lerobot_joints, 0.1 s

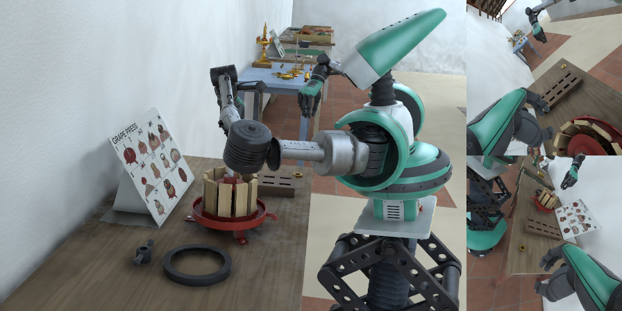R joints 107 84 -85 61 122 -105 -90, 409 -564 211, 0 -1 -100, 26 97 -1, 28, tips 15 26 125, 23 69 125, 6 68 125, -10 40 66, -21 39 60. L joints 104 46 -75 104 111 -70 -20, 469 44 269, 1 -3 -100, -19 98 -3, 28, tips 15 -25 124, 24 -68 126, 7 -68 126, -10 -40 67, -22 -39 60. Torso joints 215. Base. Camera -129 1407 697, 38 -87 -32, -91 -42 4
{"right_j1.pos": 107.4, "right_j2.pos": 84.1, "right_j3.pos": -84.9, "right_j4.pos": 60.6, "right_j5.pos": 121.7, "right_j6.pos": -104.8, "right_j7.pos": -90.4, "right_grip.pos": 29, "right_thumb_x.pos": 15.2, "right_thumb_y.pos": 25.7, "right_thumb_z.pos": 124.7, "right_index_x.pos": 23.4, "right_index_y.pos": 68.8, "right_index_z.pos": 125.3, "right_middle_x.pos": 6.5, "right_middle_y.pos": 68.1, "right_middle_z.pos": 125.3, "right_ring_x.pos": -9.7, "right_ring_y.pos": 40.1, "right_ring_z.pos": 66.3, "right_little_x.pos": -21.3, "right_little_y.pos": 38.9, "right_little_z.pos": 59.6, "left_j1.pos": 104.4, "left_j2.pos": 45.7, "left_j3.pos": -74.9, "left_j4.pos": 103.7, "left_j5.pos": 110.7, "left_j6.pos": -70.4, "left_j7.pos": -19.7, "left_grip.pos": 30, "left_thumb_x.pos": 14.9, "left_thumb_y.pos": -24.8, "left_thumb_z.pos": 124.4, "left_index_x.pos": 23.5, "left_index_y.pos": -68.2, "left_index_z.pos": 125.8, "left_middle_x.pos": 6.6, "left_middle_y.pos": -68.5, "left_middle_z.pos": 125.6, "left_ring_x.pos": -10.0, "left_ring_y.pos": -40.1, "left_ring_z.pos": 66.6, "left_little_x.pos": -21.6, "left_little_y.pos": -38.9, "left_little_z.pos": 60.0, "t1.pos": 215.0, "forward.pos": 0.0, "left.pos": 0.0, "turn_left.pos": 0.0}

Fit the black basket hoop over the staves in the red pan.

{"right_j1.pos": 107.6, "right_j2.pos": 85.0, "right_j3.pos": -84.7, "right_j4.pos": 62.2, "right_j5.pos": 121.7, "right_j6.pos": -104.7, "right_j7.pos": -89.7, "right_grip.pos": 29, "right_thumb_x.pos": 15.4, "right_thumb_y.pos": 26.0, "right_thumb_z.pos": 124.7, "right_index_x.pos": 23.1, "right_index_y.pos": 69.2, "right_index_z.pos": 125.4, "right_middle_x.pos": 6.5, "right_middle_y.pos": 68.1, "right_middle_z.pos": 125.4, "right_ring_x.pos": -9.7, "right_ring_y.pos": 40.9, "right_ring_z.pos": 65.9, "right_little_x.pos": -21.0, "right_little_y.pos": 38.9, "right_little_z.pos": 58.9, "left_j1.pos": 104.4, "left_j2.pos": 46.4, "left_j3.pos": -74.7, "left_j4.pos": 104.4, "left_j5.pos": 110.9, "left_j6.pos": -70.3, "left_j7.pos": -19.7, "left_grip.pos": 29, "left_thumb_x.pos": 14.8, "left_thumb_y.pos": -25.0, "left_thumb_z.pos": 124.4, "left_index_x.pos": 23.2, "left_index_y.pos": -68.8, "left_index_z.pos": 125.9, "left_middle_x.pos": 5.8, "left_middle_y.pos": -68.9, "left_middle_z.pos": 125.6, "left_ring_x.pos": -10.0, "left_ring_y.pos": -40.9, "left_ring_z.pos": 66.2, "left_little_x.pos": -21.4, "left_little_y.pos": -38.9, "left_little_z.pos": 60.0, "t1.pos": 215.0, "forward.pos": -4.9, "left.pos": 4.9, "turn_left.pos": 0.0}
